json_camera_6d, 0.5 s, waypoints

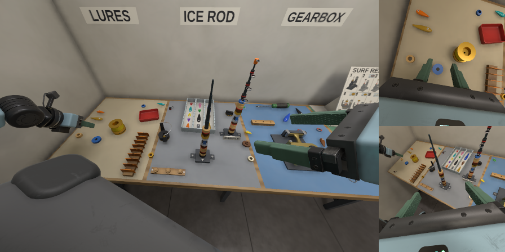R 170 11 230, -44 -2 90, 82 -41 40, 110. L -460 -4 561, 6 17 98, 100 6 -7, 45. Base. Head 26 46. Camera 505, 0 -70 -72
{"right": {"position": [0.170, 0.011, 0.230], "rotation": [-0.357, -0.912, -0.200, 0.822, -0.409, 0.397], "gripper": 0.110}, "left": {"position": [-0.460, -0.004, 0.561], "rotation": [0.073, -0.983, 0.169, 0.995, 0.062, -0.072], "gripper": 0.045}, "base": [0.000, 0.000, 0.000], "head": [0.452, 0.800]}

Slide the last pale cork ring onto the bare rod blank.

{"right": {"position": [0.170, 0.011, 0.231], "rotation": [-0.357, -0.913, -0.199, 0.822, -0.408, 0.397], "gripper": 0.110}, "left": {"position": [-0.564, 0.021, 0.599], "rotation": [-0.167, -0.975, 0.149, 0.980, -0.147, 0.137], "gripper": 0.045}, "base": [0.000, 0.000, 0.000], "head": [0.452, 0.800]}
